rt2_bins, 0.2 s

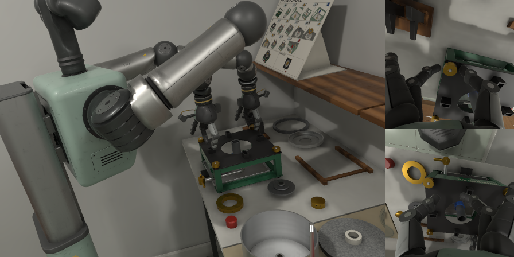R 420 -34 975, 0 0 -100, 19 98 0, 38, tips 0 -29 144, 23 102 129, 0 27 146, -23 100 131. L 688 36 922, 0 1 -100, -23 -97 -1, 35, tips 0 28 145, 23 -97 134, 0 -25 147, -23 -96 134. Base. Camera -124 -856 1448, 47 80 -38, 81 -56 -17

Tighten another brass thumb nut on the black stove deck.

0 128 128 128 128 128 128 177 128 128 128 128 128 128 128 128 128 128 128 128 128 128 128 127 128 129 183 128 128 128 128 127 127 128 128 128 128 127 127 128 128 128
